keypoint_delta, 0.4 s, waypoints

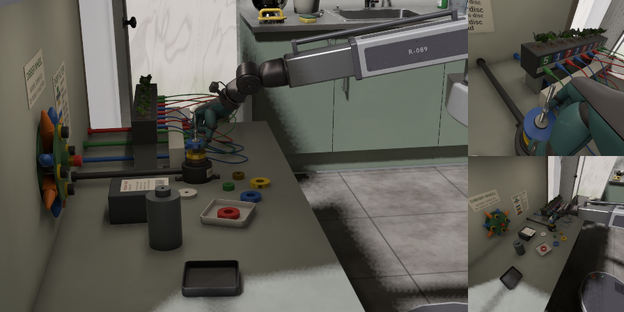R -112 577 1757, -34 90 -27, -57 3 82, 26, tips 15 14 122, 15 77 123, 7 33 80, -8 30 72, -16 31 63. Camera 1486, -1 33 94, 100 2 0

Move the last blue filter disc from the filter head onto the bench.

R500429499491500512508499488t501517497i502478497m500499494r500498494l500499495
